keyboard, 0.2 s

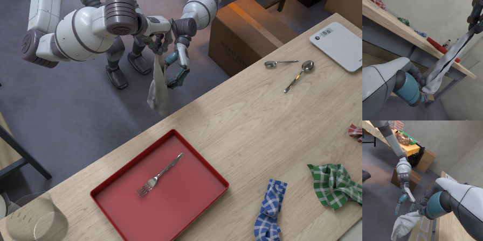R -83 805 750, 0 100 1, 79 -1 61, 0, tips 22 54 153, 31 64 155, 6 58 153. L -73 1042 799, -70 41 -59, -64 1 77, 24, tips 22 -36 153, 30 -80 155, 6 -80 155. Base. Camera 1790, 0 87 50, 100 0 0

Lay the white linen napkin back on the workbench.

L> a7 f2 s4
